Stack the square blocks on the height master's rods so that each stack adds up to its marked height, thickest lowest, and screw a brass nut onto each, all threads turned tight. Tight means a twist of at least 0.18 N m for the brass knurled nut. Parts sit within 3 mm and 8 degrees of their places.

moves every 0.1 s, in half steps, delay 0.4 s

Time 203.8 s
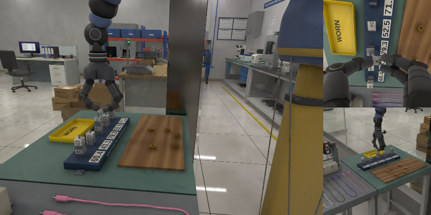C518 R444558427501600500600499493016t500479659i515518661m485518660e499384383

hold
hold
hold
hold
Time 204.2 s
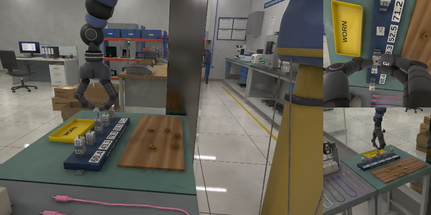C518 R440559430500600500600500499016t500479659i515518661m485518660e498387384

R502496498
R502496498500498500500
hold
R502498502500500500500
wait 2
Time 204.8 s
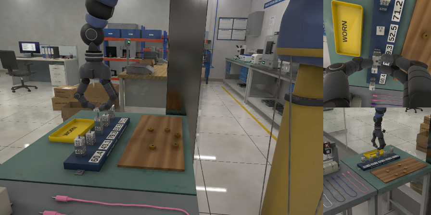C518 R440559430500600500600500499016t500479659i515518661m485518660e498387384

R502500500
hold
hold
hold
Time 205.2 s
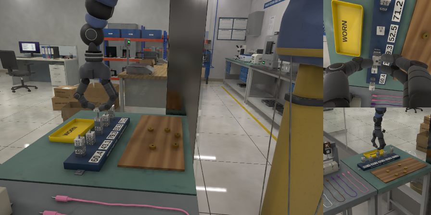C518 R440559430500600500600500499016t500479659i515518661m485518660e498387384

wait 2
R504502502
R504504502
R502506500
R502504500
R504504502
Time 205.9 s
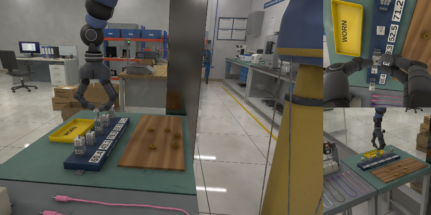C518 R440559430500600500600500499016t500479659i515518661m485518660e498387384

R504504502
R502502500
hold
hold
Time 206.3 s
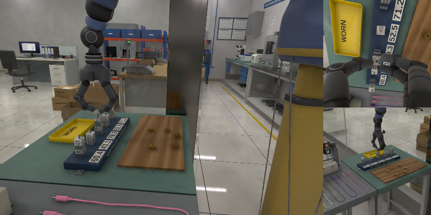C518 R440561430500600500600500499016t500479659i515518661m485518660e498389384

hold
R504508502
R502518502
R502518500
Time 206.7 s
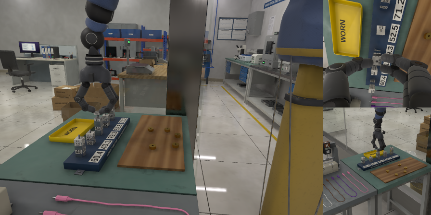C518 R440562430500600500600500499016t500479659i515518661m485518660e498389385

R502512500
hold
hold
hold
R502500500t500505497i500496498m500496498
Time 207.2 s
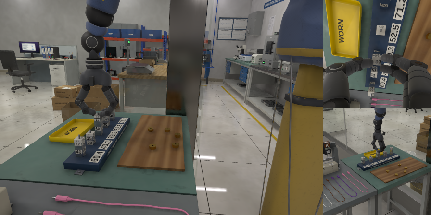C518 R440566430500600500600500499016t500479659i515518661m485518660e497392385

Rt500500501i500499500m500499500
Rt500498500i500502500m500502500
Rt500497500i500503500m500503500
Rt500496500i500504500m500504500
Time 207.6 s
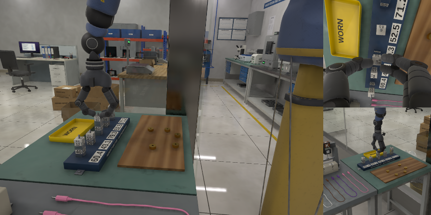C518 R440566430500600500600500499016t500479659i515518660m485518660e497392385

Ri500503500m500503500
Rt500499500i500502500m500502500
hold
R502492500
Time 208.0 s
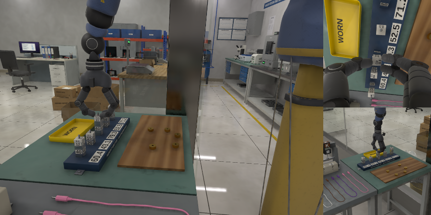C518 R440566430500600500600500499021t500477659i515520660m485520660e497392385

R502484500
R502472502
R502458502
R502456500
R504466500
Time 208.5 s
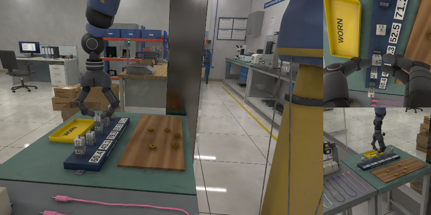C518 R440566430500600500600500499025t500475659i515523660m485522661e497392385

R502480500
hold
hold
R502498502
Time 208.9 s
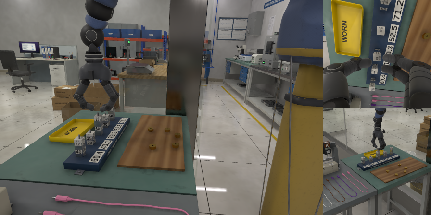C518 R440558430500600500600500499025t500475659i515523660m485523661e499385384

hold
R504496500t500498502i500503502m500503502
Rt500484513i500517513m500517513
Rt500462520i500541520m500541520
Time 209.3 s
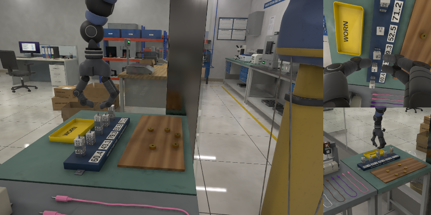C518 R440557430500600500600500499025t500475659i515523660m485523661e499385384

Rt500445516i500555515m500555515
Rt500452505i500548504m500549504
Rt500471498i500528498m500528498
Rt500486496i500513497m500513497
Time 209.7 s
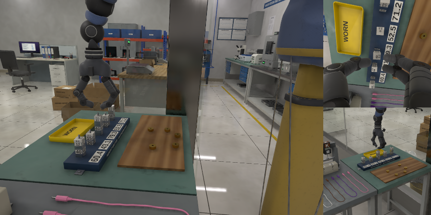C518 R440557430500600500600500499034t500471663i515527665m485527665e499385384

Rt500494498i500505499
hold
R504492502500498500500t500508500i500491500m500492500
R508484503500494500500t500513500i500488500m500488500
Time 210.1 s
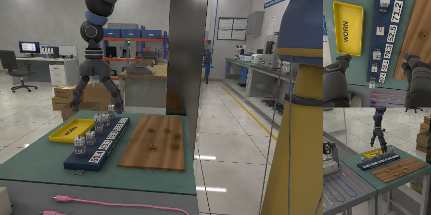C518 R440557430500600500600500499152t500412678i515587679m485587679e499385384

R519480508500482500500t500512500i500489500m500488500
R539482513500466500500t500509499i500490499m500489499
R558492521500446502500t500507500i500489500m500489500
R574504526500430500500t500506500i500489500m500489500
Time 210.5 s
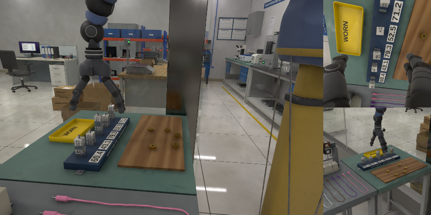C518 R440556430500600500600500500152t500410677i515588678m485588678e499385384

R584518531500420500500t500506500i500488500m500488500
R586526533500416500500t500507500i500488500m500488500
R587532533500416500500t500508500i500489500m500488500
R588536531500414498500t500508500i500488500m500488500
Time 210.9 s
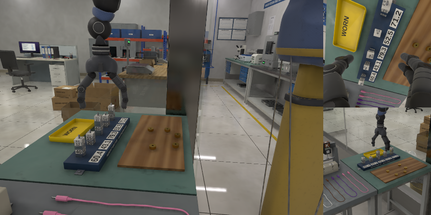C518 R448554433500600500597500525125t500425677i515572678m485571678e500382380

R587540533500416498500t500509500i500488500m500488500
R584540531500418500500t500509500i500488500m500488500
R576540528500428500500t500509500i500488500m500488500
R562536523500442500500t500509500i500488500m500488500
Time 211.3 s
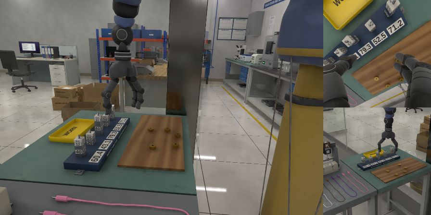C518 R466559439499600500565501576102t500433677i515558678m485557678e500387376

R545530518500458500500t500509500i500488500m500488500
R525522510500474500500t500511500i500488500m500488500
R514514503500488500500t500512500i500489500m500490500
R506504501500496500500t500512500i500495500m500495500
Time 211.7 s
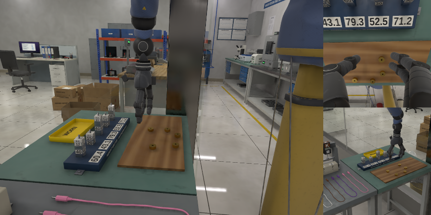C518 R483568445500600500511500599077t500444677i515544678m485543678e497396377

Rt500512500i500496500m500496500
R502496500t500513500m500498500
Rt500502499i500496499m500497499
Rt500506498i500494498m500494498
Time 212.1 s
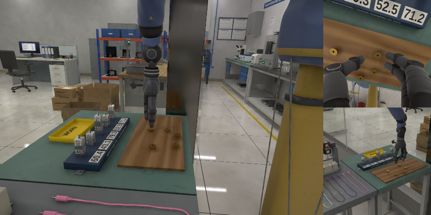C518 R490574448500600499488500599051t500456677i515530678m485529678e496402379

Rt500503499i500498499m500499499
Rt500509498i500496499m500496499
Rt500512497i500494498m500494498
Rt500500501i500503501m500503501
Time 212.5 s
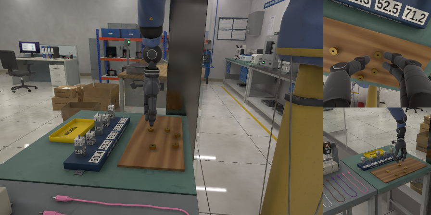C518 R490574448500600500488500599034t500470677i515526678m485525678e496402379

hold
hold
hold
hold
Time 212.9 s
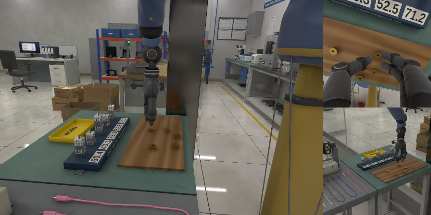C518 R490574448500600500488500599021t500477674i515520676m485521676e496402379

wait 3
R502512500
R502526500
R502534500
R502534502
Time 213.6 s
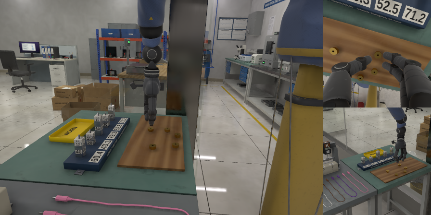C518 R490574448500600500488500599029t500473676i515525678m485525678e496402379

R502526500
R502516500t500504500i500496500m500497500
R504506500m500496500
Rt500504500i500496500m500496500
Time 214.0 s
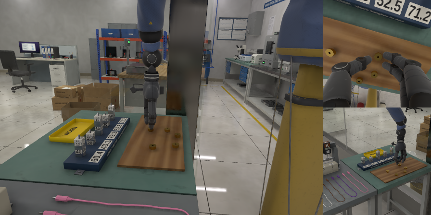C518 R490579448500600500488500599029t500473676i515525678m485525678e495405381

Rt500504500i500496500m500496500
Rt500504500i500496500m500496500
Rt500504500i500496500m500496500
Rt500504500i500495500m500496500
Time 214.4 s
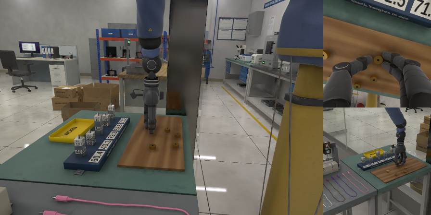C518 R490583448500600499488501599024t500476676i515523678m485523678e494408383

Rt500499500i500501500m500496500
Rt500502499i500498499m500499499
Rt500507497i500495498m500496498
Rt500510497i500493498m500495498
